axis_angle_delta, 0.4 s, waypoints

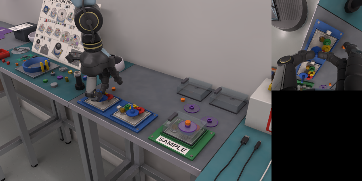R 417 -297 849, 4 -1 -100, 100 -3 4, 7, tips 0 -17 158, 30 95 176, 0 13 160, -30 103 173. Camera -315 -661 1348, 81 26 -52, 28 -96 -5

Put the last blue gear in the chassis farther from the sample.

position: 0.0 0.0 -0.1; gripper: 0.4; thumb: 0.0 0.0 0.1; middle: 0.0 -0.1 0.0; ring: 0.0 0.1 0.0
